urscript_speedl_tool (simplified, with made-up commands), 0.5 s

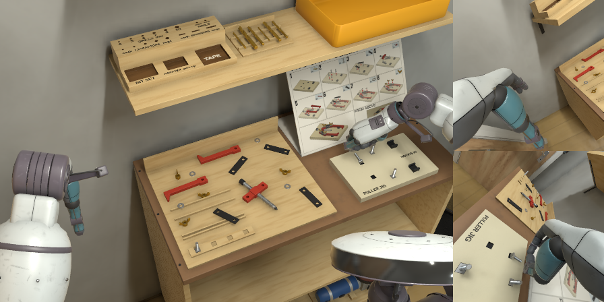R 383 1131 1098, -7 93 36, -98 0 -20, 0, tips 24 50 132, 28 68 135, 9 55 82. L -358 878 694, 0 100 0, 40 0 -92, 119, tips 22 14 152, 30 -130 154, 6 -130 154. Base. Camera 1195, -1 72 69, 100 2 0

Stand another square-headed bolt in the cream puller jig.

right: speedl(in_tool([0.017, 0.000, 0.030, 0.04, 0.49, 0.15]), a=5)
right: rq_move(239)
right: set_thumb([0.000, -0.024, 0.002])
right: set_index([-0.002, 0.019, 0.001])
right: set_middle([0.000, -0.002, 0.023])
left: speedl(in_tool([0.000, 0.000, 0.000, 0.00, 0.00, 0.00]), a=5)
left: rq_move(0)
left: set_thumb([0.000, 0.000, 0.000])
left: set_index([0.000, 0.000, 0.000])
left: set_middle([0.000, 0.000, 0.000])
set_base([0.000, 0.000, 0.000])
